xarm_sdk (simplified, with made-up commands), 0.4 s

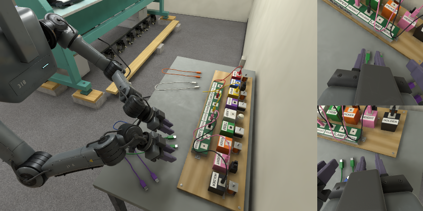R 691 -105 86, 67 22 -71, 32 -95 0, 30. L 658 31 77, 67 22 -71, 31 -95 0, 30. Base. Camera 739 -495 734, -18 70 -69, 97 24 0
right.set_servo_cartesian([691.2, -104.9, 86.5, -180.0, -45.1, 18.4])
right.set_gripper_position(269)
left.set_servo_cartesian([657.7, 31.1, 76.7, 180.0, -45.1, 18.1])
left.set_gripper_position(269)
base.move(0.0, 0.0, 0.0)

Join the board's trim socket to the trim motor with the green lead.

left.set_servo_cartesian([659.0, 33.1, 51.8, 180.0, -45.1, 18.1])
